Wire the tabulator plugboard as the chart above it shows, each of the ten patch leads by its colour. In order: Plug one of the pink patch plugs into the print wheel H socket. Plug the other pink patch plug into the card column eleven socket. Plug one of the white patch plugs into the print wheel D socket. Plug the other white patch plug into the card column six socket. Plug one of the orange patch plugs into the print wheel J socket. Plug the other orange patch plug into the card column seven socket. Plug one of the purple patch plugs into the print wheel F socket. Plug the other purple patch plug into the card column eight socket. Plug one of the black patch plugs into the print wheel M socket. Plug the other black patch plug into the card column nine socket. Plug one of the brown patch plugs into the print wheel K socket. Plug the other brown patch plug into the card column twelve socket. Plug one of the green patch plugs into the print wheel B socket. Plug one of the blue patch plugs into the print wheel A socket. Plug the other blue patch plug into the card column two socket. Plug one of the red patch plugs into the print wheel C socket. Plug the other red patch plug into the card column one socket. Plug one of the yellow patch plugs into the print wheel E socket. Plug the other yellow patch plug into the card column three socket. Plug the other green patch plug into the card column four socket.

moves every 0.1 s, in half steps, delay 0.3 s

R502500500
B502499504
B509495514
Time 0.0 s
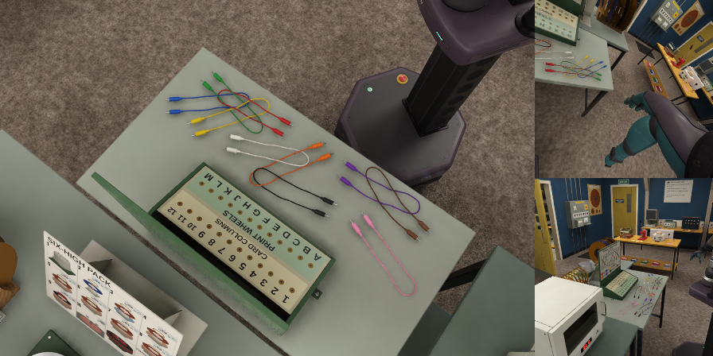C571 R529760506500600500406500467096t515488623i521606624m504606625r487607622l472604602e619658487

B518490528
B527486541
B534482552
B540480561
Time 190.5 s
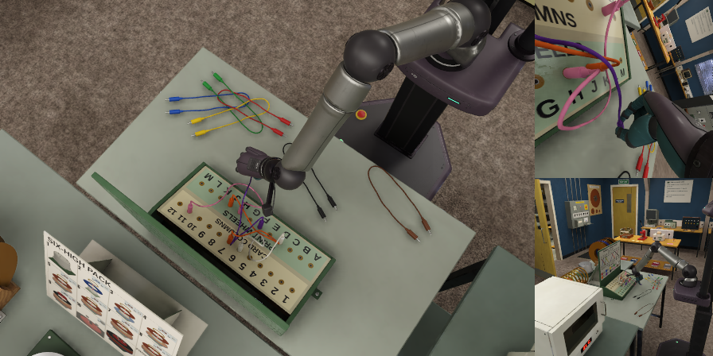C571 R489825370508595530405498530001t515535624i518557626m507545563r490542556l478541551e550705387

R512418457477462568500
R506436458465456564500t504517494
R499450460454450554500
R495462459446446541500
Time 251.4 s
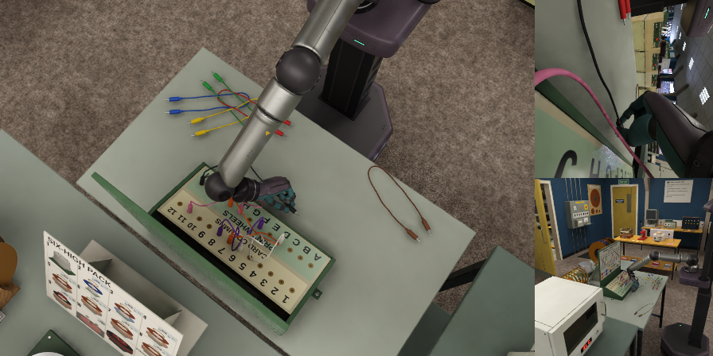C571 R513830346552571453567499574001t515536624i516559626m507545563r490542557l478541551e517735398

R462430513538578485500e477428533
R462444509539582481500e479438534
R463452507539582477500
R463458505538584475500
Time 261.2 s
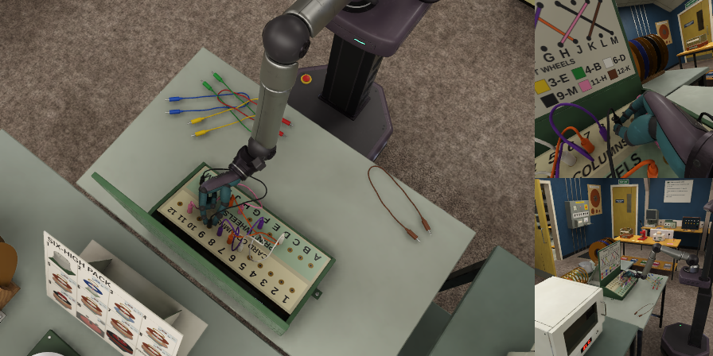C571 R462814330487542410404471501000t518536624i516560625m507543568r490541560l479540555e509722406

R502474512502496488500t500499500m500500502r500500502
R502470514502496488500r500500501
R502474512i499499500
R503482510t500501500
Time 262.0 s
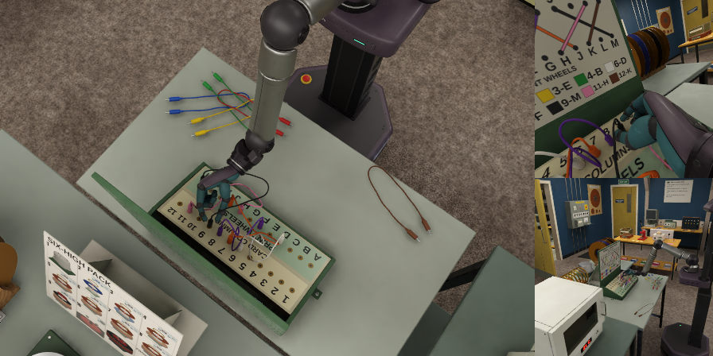C571 R463809331492544410402478498007t515530624i515563625m507543574r490540566l478539559e508714409

hold
hold
R500498500t500503500i500497500
R500496498t501505499i501497499m500500499r500500499
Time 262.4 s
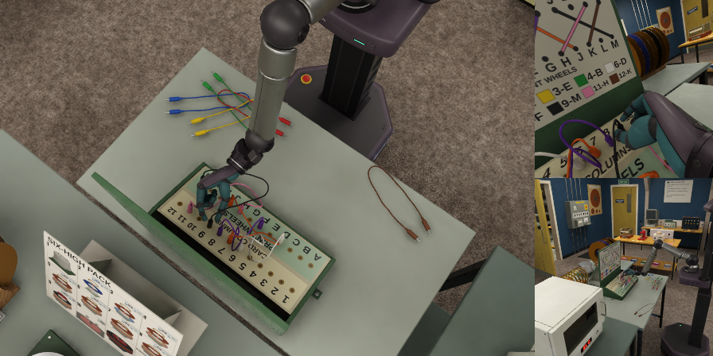C571 R463809331492544410402478498007t515531624i515563625m507543574r490540566l478539559e508714409

Rt500505500i500496500m499500500r500501500
Rt500504500i500497500r500500501
Rt500503501r500500501
Rt500504500i501496500
Rt500505500
Rt500501499i501496500
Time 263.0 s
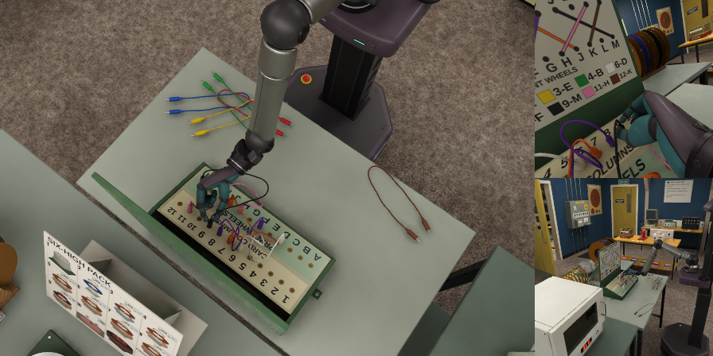C571 R463808331492544410402478498000t515536624i516558625m506543574r490540566l478539559e508714409

Rt500505498i500496499r500500499
Rt501510497i501492497m501500498r500500497l501500498
Rt501511497i501492497m501500497
R500500502r500500497l501500497
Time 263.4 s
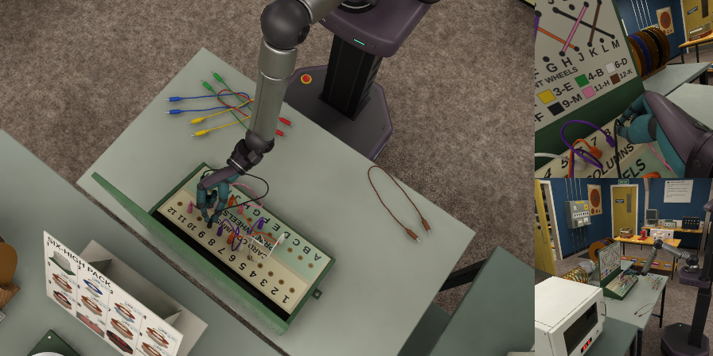C571 R463808331492544410402478498000t515538625i517556626m506543574r490540566l478539559e508714409

R499504504500500502500m500500497r500500497
R499510506499502504500m500500497r500500497l500500498
R499514504499502506500m500500497r500500497l500500498
R500520502499502510500
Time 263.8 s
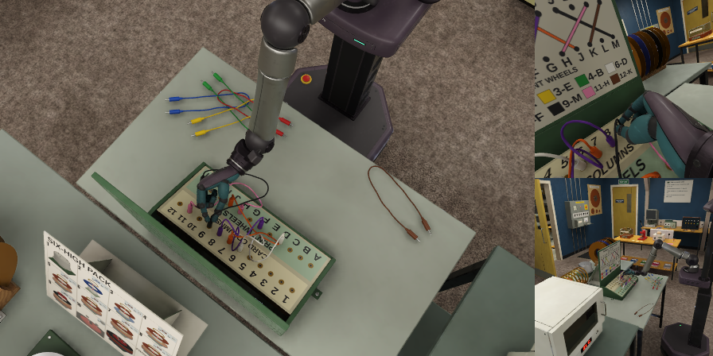C571 R463808331492544410402478498000t515539624i516556625m507543571r490540563l479539557e508714409

R500524500498502512500m500500497r500501497l501501498
R500528498500504512500
R500530498500504512500
R501532496501504510500m500501498r500501498l500501498
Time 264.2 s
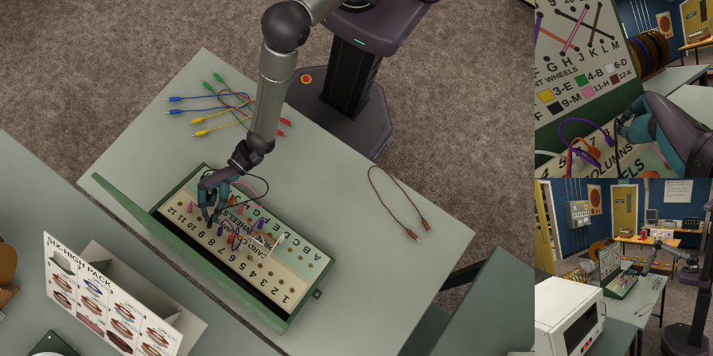C571 R462809331489542410404474499000t518539625i516556625m507543568r490540560l479539554e509717408

R501526496
hold
Rr499501500
R499522496504500499500
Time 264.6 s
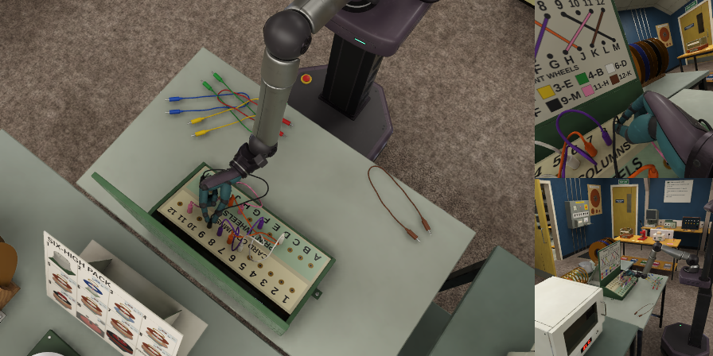C571 R462811331484540410406467502000t520540624i517556625m507544565r491541557l479541552e509721406

hold
hold
R498504498506498489500
R498488500506496483500
R498486502504496482500
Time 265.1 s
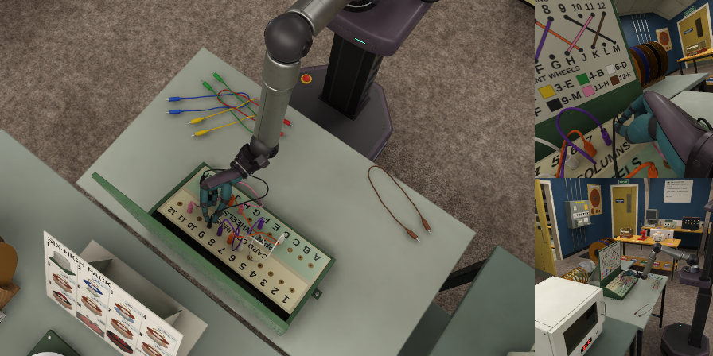C571 R462811331483539409406465502000t521540624i517557626m507544564r490542557l479541552e510722405

Rl500500501
R500492502t498504498i501496498m500500502r500500502l500499501
Rt498496499i500503499m500497504r500499504l500499503
Rt498491500i499508500m500499505r500498507l501498506
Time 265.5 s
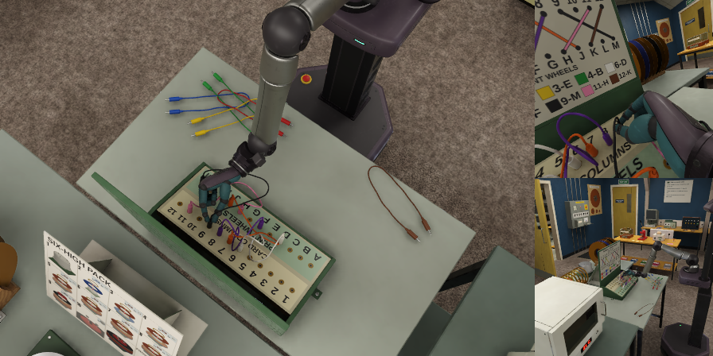C571 R462810331488543410404473500000t518539625i516556625m507544564r490542557l479541552e509717408

Rt498490500i498508500m500500504r500499506l500499505
Ri499506501m500500503r500499505
Rt500497500m500500502r500500502l500500502
Rm499500502r500500501
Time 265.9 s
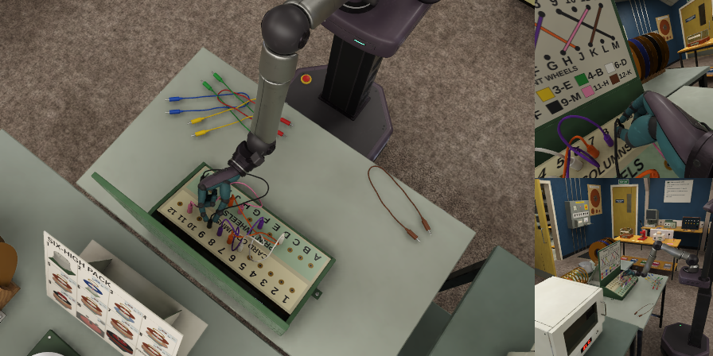C571 R462810331489543410404473500006t515532624i515563625m507543569r490540564l479539557e509716408

Rm499500502
Rm500500502
Rm500500502
Rm500501502
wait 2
R503490510
R507478521e510478503
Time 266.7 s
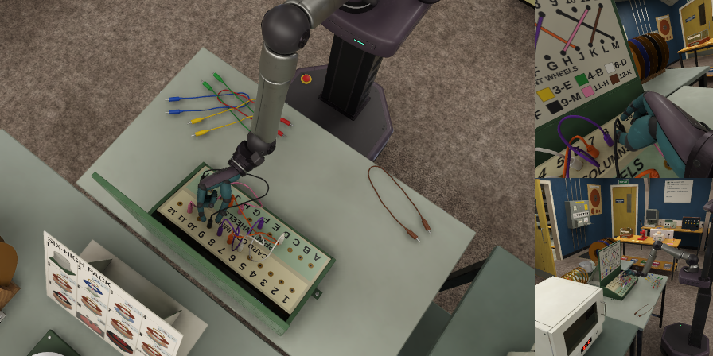C571 R462810331489543410404473500010t515529624i515565626m506543574r490540566l478539559e509716408

R523460535502498502500
R542444548505494505500
R566438549516478514500
R585440544527460526500
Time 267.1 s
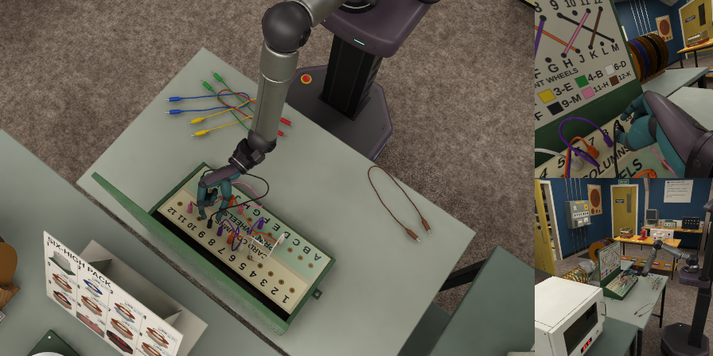C571 R464807334489543410404473499011t515529624i515565626m506543574r490540566l478539559e510713409

R594450533535444537500
R598462523537436543500
R599472515536432547500
R599480511534430551500
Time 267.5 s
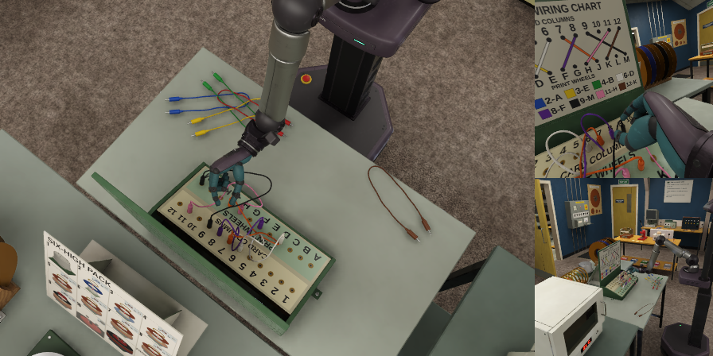C571 R476798341498553415410463479011t515529624i515565626m506543574r490540566l478539559e516699413

R604486508529428554500
R604490506525428556500
R606494504519428555500
R609498501515430556500
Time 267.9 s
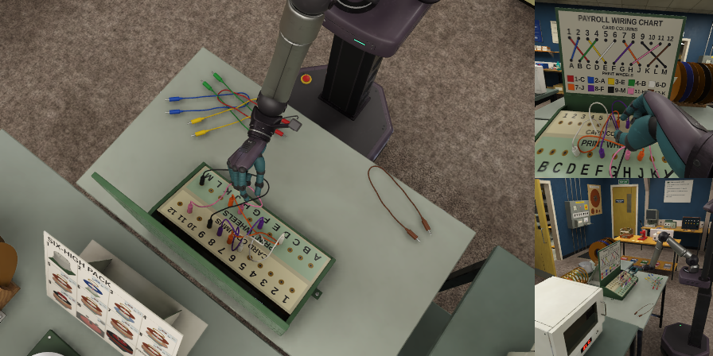C571 R493795343511570430439449439011t515529624i515565626m506543574r490540566l478539559e523691415

R611502501511430556500e552488489
R615506499507428555500e556492485
R617508500503428555500
R617512498498428556500
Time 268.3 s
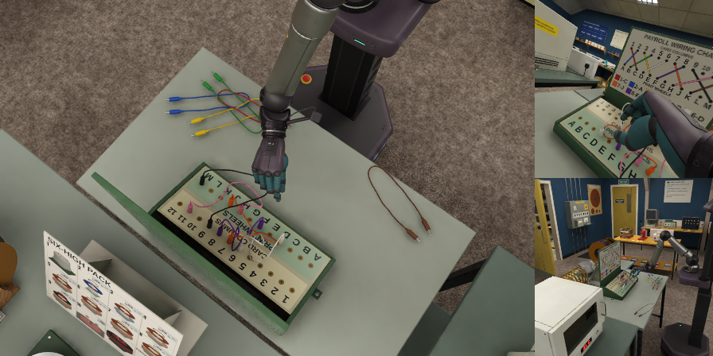C571 R511795343512581443486444418011t515529624i515565626m506543574r490540566l478539559e531687415

R619514498493428554500
R619516498489428553500
R621520498487428551500
R623524498483428548500
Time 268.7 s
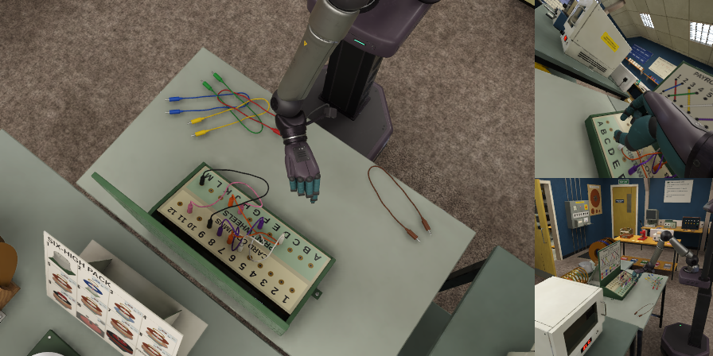C571 R530797342508585447537448423011t515529624i515565626m506543574r490540566l478539559e540687412

R626528497482430546500
R628532497478430543500
R628536495474430543500e566530475
R630540497473430539500e570536473
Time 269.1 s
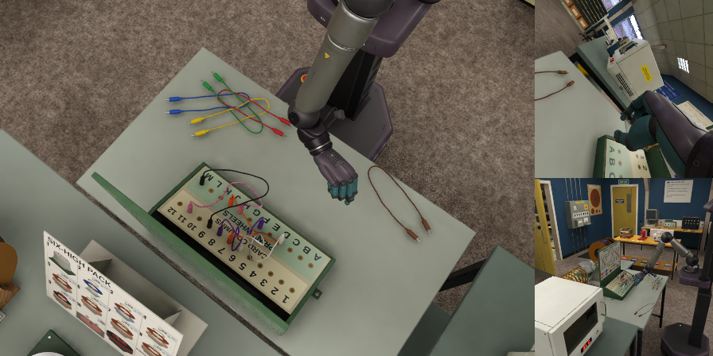C571 R551801341506582443577460450011t515529624i515565626m506543574r490540566l478539559e549688409

R630546495471432536500
R630550493471434532500
R632558492470438530500
R632566492472440527500
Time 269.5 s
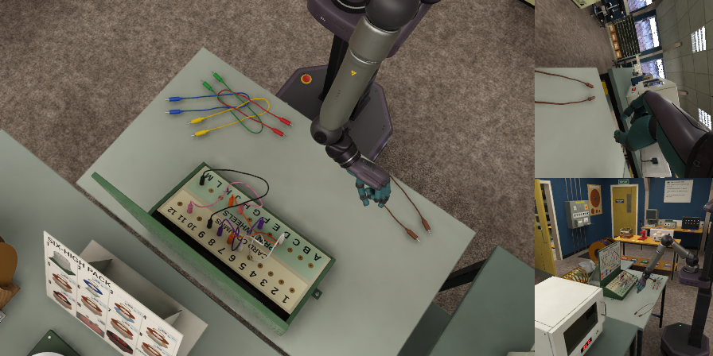C571 R572807340512575435597476490011t515529624i515565626m506543574r490540566l478539559e560694405

R626574493475448521500
R616580491478458515500
R592582494485472510500
R567578497
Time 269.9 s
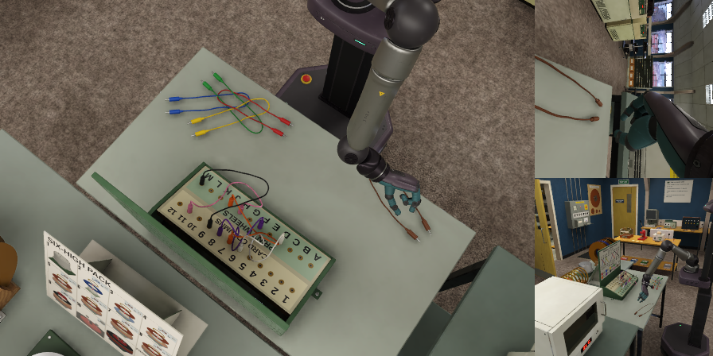C571 R594818337524567430596493526011t515529624i515565626m506543574r490540566l478539559e571703400

R540562499
R520542501
R508524501
hold
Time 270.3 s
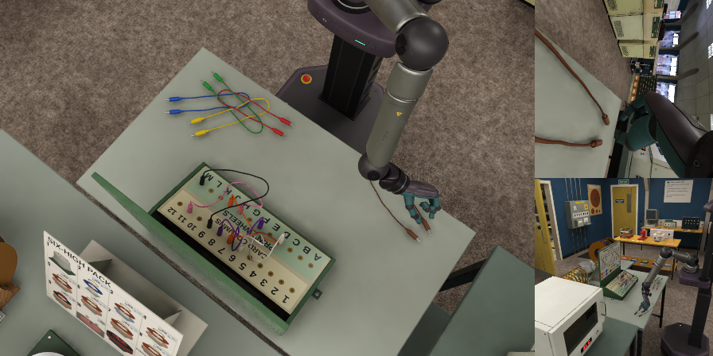C571 R607830336530564429592500538011t515529624i515565626m506543574r490540566l478539559e577715396

hold
hold
hold
R500508502
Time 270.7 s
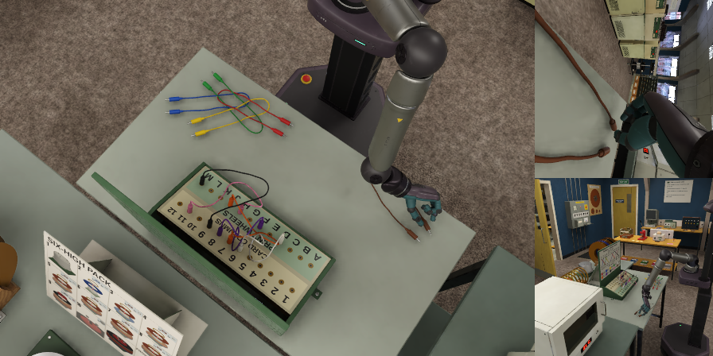C571 R609834336530564429592500538011t515529624i515565626m506543574r490540566l478539559e577718395

R500518502
R500522502
R498518502
R497510504
hold
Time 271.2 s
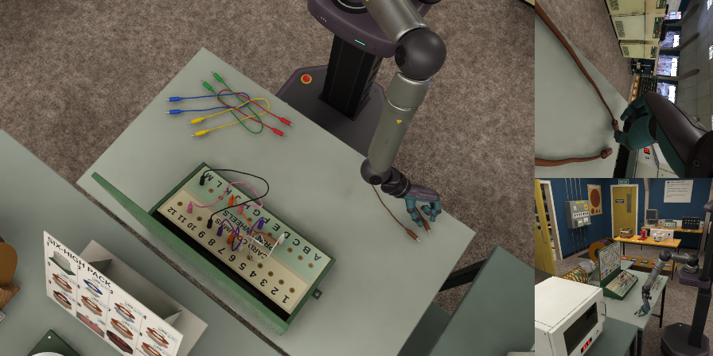C571 R609836336530564429592500538011t515529624i515565626m506543574r490540566l478539559e577720394

hold
Rt500505500i501494500
hold
Ri500494500
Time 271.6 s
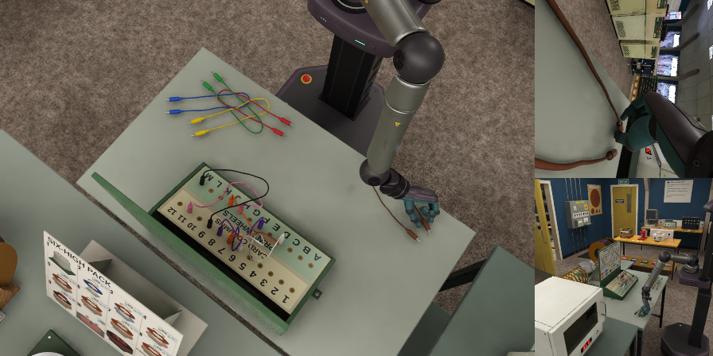C571 R608837336530563429592500538011t515529624i515565626m506543574r490540566l478539559e577721394

Rt500504500i501493500
R500500502t500504500i501493500
Rt500501500i500497499
Rt501505498i501493497m500500499r500500499
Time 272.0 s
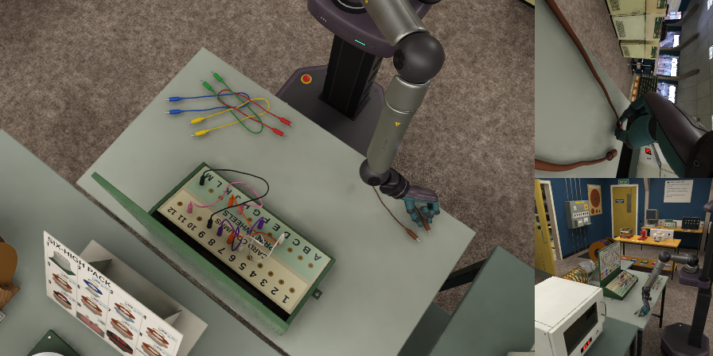C571 R608837336530564429592500538003t515533624i516559626m506544574r490540566l478539559e577721394

Rt501509497i502489496m500500497r500500497l501500498
Rt501508497i502491497
Rt501509497i502490496m500500497r500500497l501501497
Rt501510497i502489496m500500497r500500497
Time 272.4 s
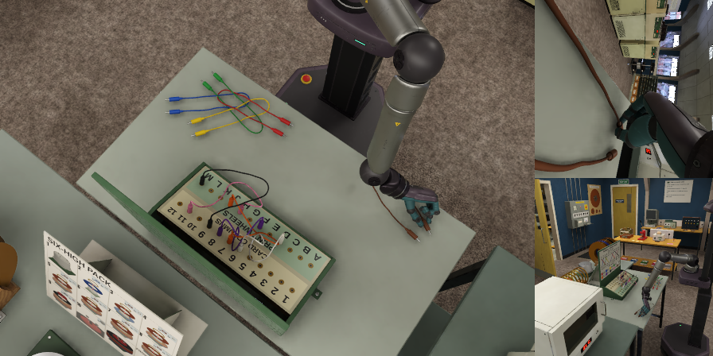C571 R608837336530563429592500538001t515534624i516558626m506544573r490540565l479539559e577721394

Rt501511497i502488496m500500497l501500498
Rm500500497r500500497l500500498
Rm500500497l500500498
R500500502502498502500m500500497r500501497l500500498
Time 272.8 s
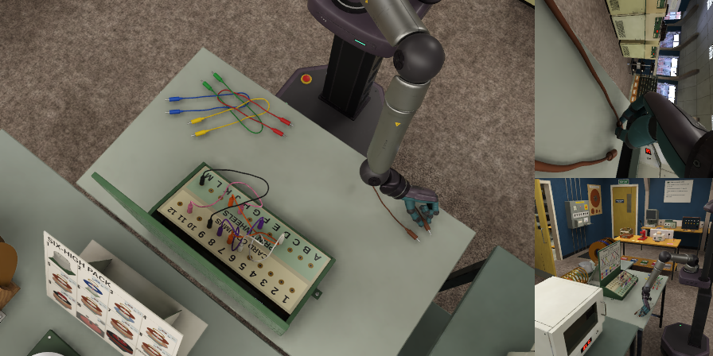C571 R609837336530563429592500538001t515535624i516557626m506544569r490540561l479540556e577721394

hold
Rm500500497r500501498l500501498
R499500504500500500500
R497494504
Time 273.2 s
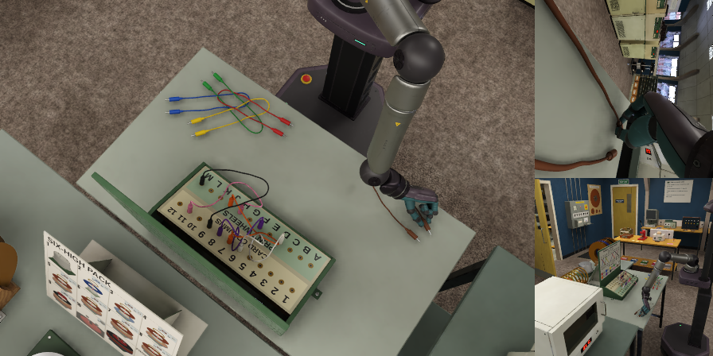C571 R609837336530564429592500539001t515535624i516557626m506544566r490541558l479540553e577721394

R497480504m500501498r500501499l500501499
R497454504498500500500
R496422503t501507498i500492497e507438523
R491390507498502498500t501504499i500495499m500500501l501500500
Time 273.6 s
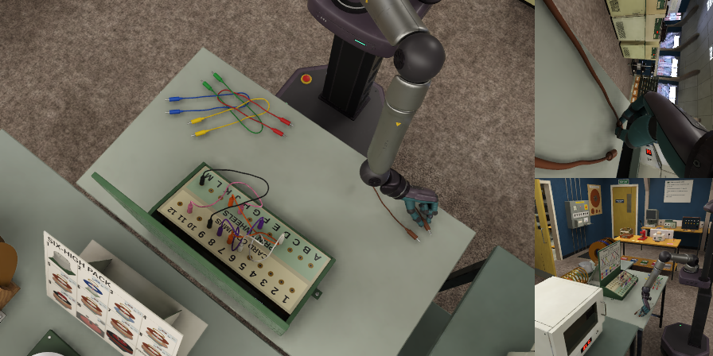C571 R608837336530564429592500539001t515535624i517557626m506544564r490541557l478541552e577721394

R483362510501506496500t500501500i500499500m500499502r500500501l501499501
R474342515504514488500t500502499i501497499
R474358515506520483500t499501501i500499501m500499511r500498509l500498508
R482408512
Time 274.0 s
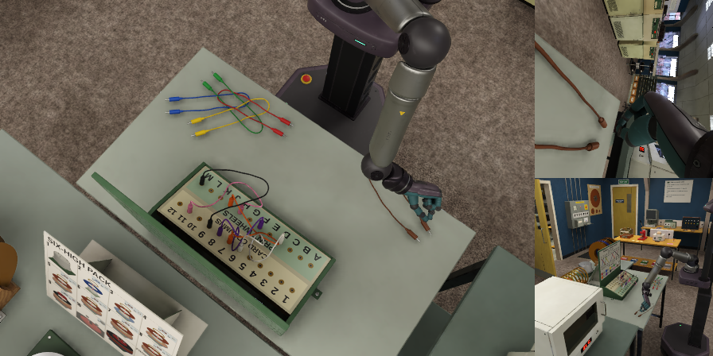C571 R607821336530563428593499538000t516539623i517552625m506545563r490542557l479541551e577708399

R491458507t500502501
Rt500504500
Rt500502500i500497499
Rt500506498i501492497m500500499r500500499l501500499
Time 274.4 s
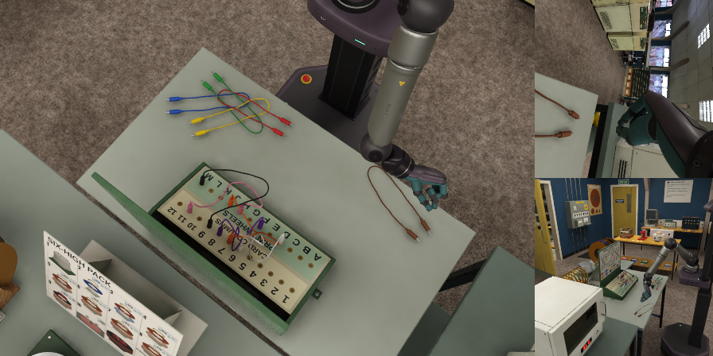C571 R604804338528563428595491529000t515539624i517552626m506543574r490540565l478539559e573694406

Rt501506497m500500498
Rt500501498i500499499m500500499
Rt500494500i499509501r500500501l500500501
Rt500490501i498514501m500500501
Ri498512500
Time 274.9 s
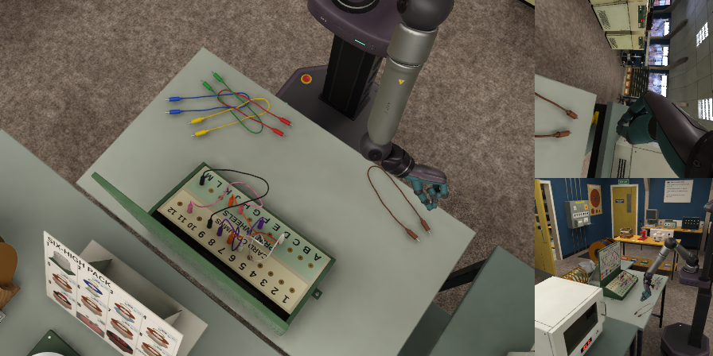C571 R603803338528563428595491529000t515539624i517551625m506544573r490540565l479539558e573694407

Rt500494500
hold
hold
Ri500501500
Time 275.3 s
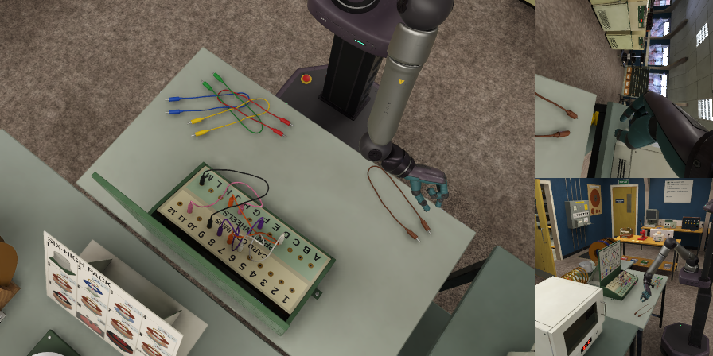C571 R603803338528563428595491529008t515530625i515563625m506544574r490540566l479539559e573694407

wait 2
R502508500500498502500
R504522499499494504500
R509548495499486506500
R513572494499478510500
R515596492498476512500
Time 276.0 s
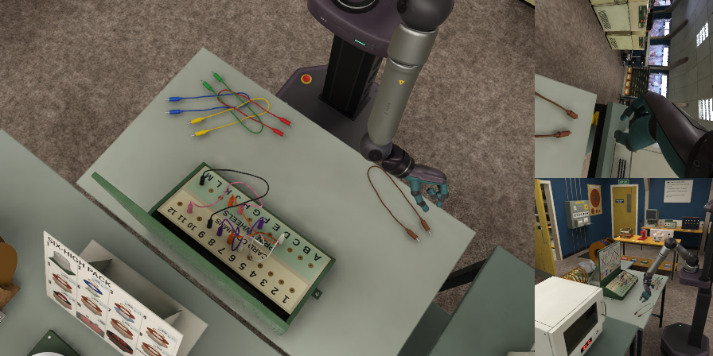C571 R604805338528563428595492530010t515529624i515564625m506544574r490540566l479539559e574695406

R515610492496476512500
R513606494497482508500
R508592497497488504500
R504566499500494502500
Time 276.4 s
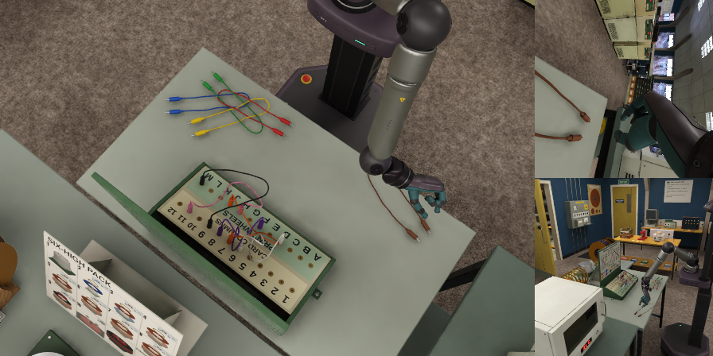C571 R606819336533565431591498542010t515529624i515564625m506544574r490540566l479539559e575707399

R502544502
R502522502
R500510502
hold
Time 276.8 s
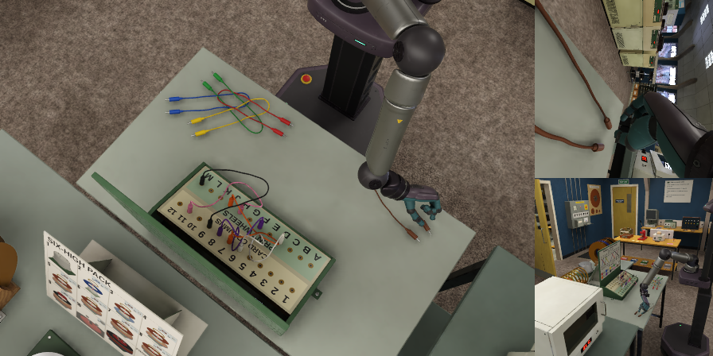C571 R608832335536565433588500547010t515529624i515564625m506544574r490540566l479539559e576718395

hold
hold
R499508504
R499518504
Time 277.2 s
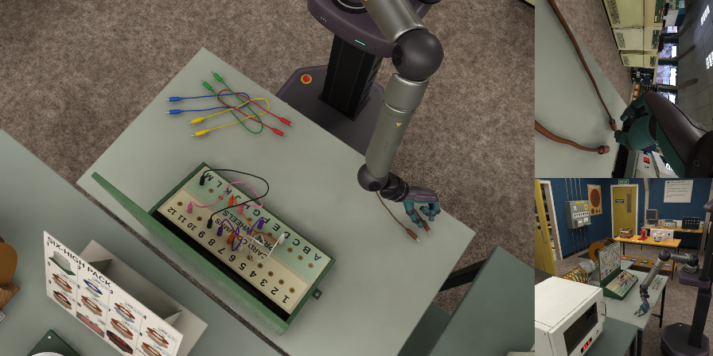C571 R608833335536565433588500547010t515529624i515564625m506544574r490540566l479539559e576719394

R499524504
R500518502
R500512502
hold
hold
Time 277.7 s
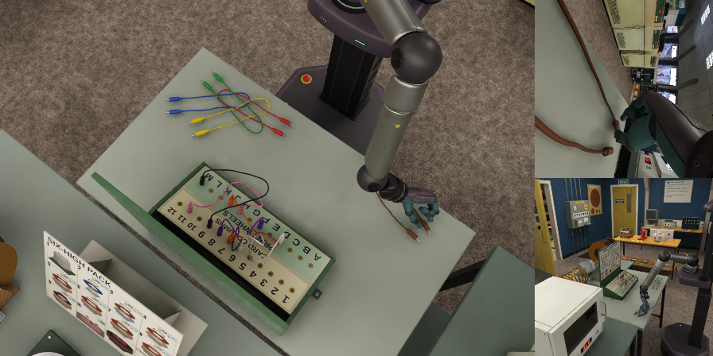C571 R608836335536565433588500547010t515529624i515564625m506544574r490540566l479539559e575722393

Rt500504500i500496500
hold
Rt500504500i500496500
Rt500504500i500495500
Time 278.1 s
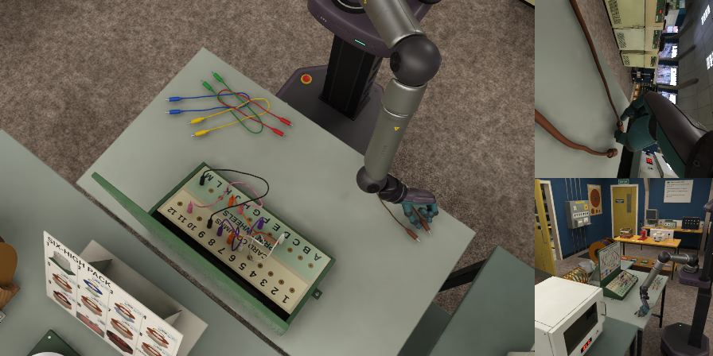C571 R608838335536565433588500547010t515529624i515564625m506544574r490540566l479539559e575723393

hold
Rt500504500i501494500
Rt501502500i501496499
Rt501508497i502490496m500500498r500501498l500500499
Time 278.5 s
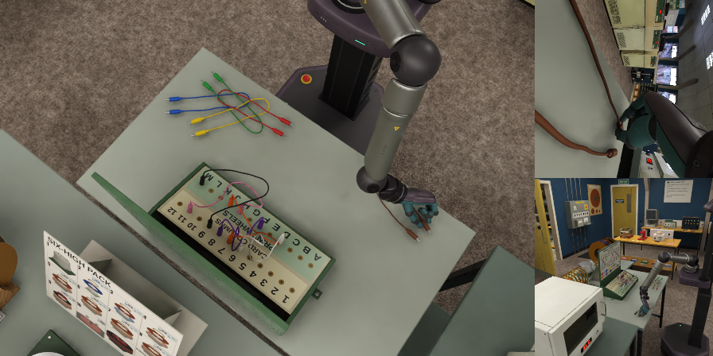C571 R608837335536565433588500547003t515534624i515560626m506544574r490540566l479539559e575723393

Rt502513495i503485494m500500497r500500497l500500497
Ri502487495m500500497l501500497
Rt501514495i502486495m500500497r500500497
Ri502485494m500500497r500500497l501501498
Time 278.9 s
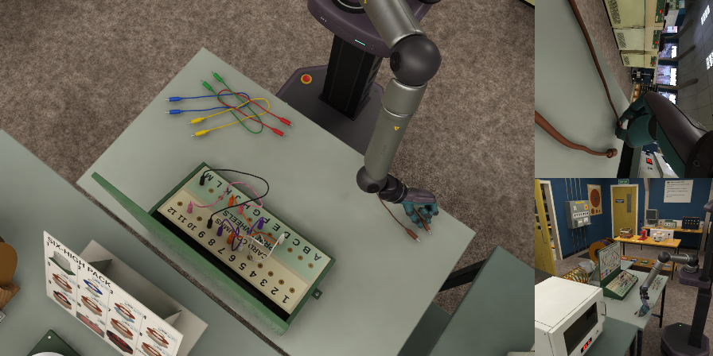C571 R608837335536565433588500547001t515535624i516558625m507544573r490540565l479539559e575723393

Rt501509497i502490496m500500497l500500498
Rt501511497i502488496m500500497r500500497l500500498
Rt501512496i502487495m500500497l500500498
Rt501511496i502488496m500500497r500501497l500501498
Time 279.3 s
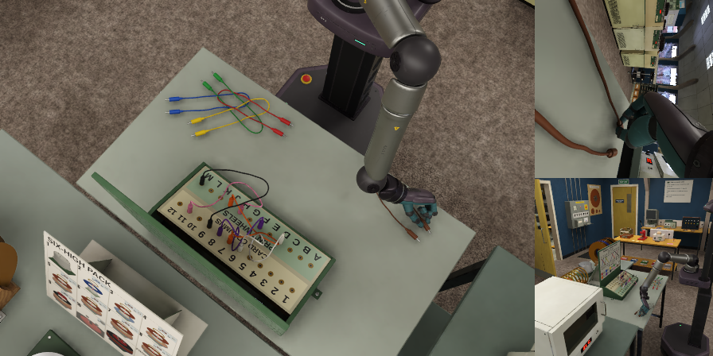C571 R608838335536565433588500547000t515536624i516558625m507544569r491540561l479540556e575723393

Rt501513496i502487496m500500497l500501498
R500492502t501508497i501491497m500500497r499501498l500501498
R497478504t501510497i502489496m500501498
R497452504t501509498i501491497r499501499l500501499
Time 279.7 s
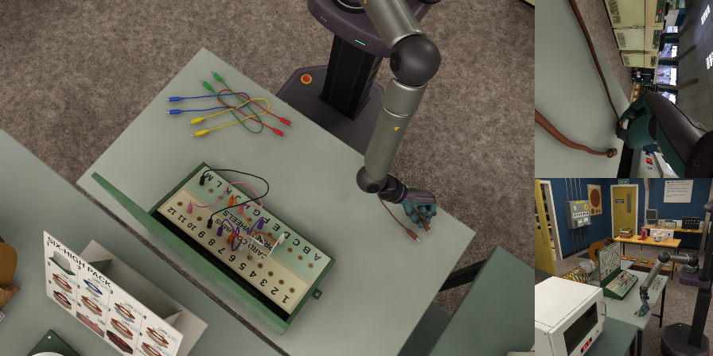C571 R608838335536565433588500547001t515536624i516558625m507544565r491541558l479540553e575723393

R495422505t501506498i501494498r500502499
R491390507500502498500i501495498r500502500e505412535
R482360512503506496500m500500501
R474342515506514489500r500500501l500500501
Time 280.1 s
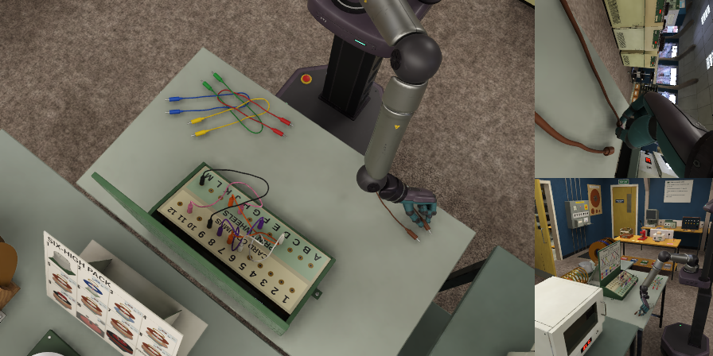C571 R607833336536565433588500547001t515535624i516558625m507545563r490541557l478541551e575717395

R467334520509526479500t501507498i501493498
R463336519512538467500t501508498i501491498
R465340518516548458500t501510497i501490497m500500499r500500499l500500499
R470348512517556450500t501512497i502488496
